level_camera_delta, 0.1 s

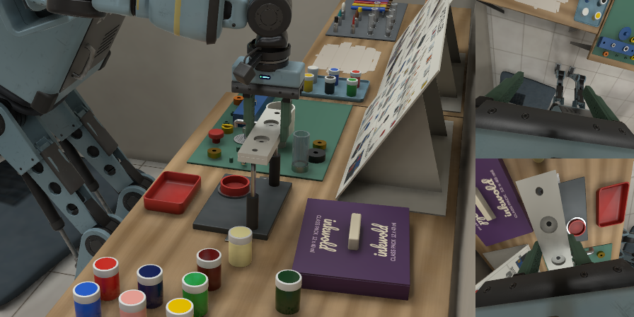R 52 552 1206, 0 100 1, -96 0 27, 48. L 19 347 1951, 0 100 0, -26 0 -96, 110. Camera 703, 0 45 89, 100 -1 0

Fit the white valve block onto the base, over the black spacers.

R501503502500500500490 L500500500500500500500
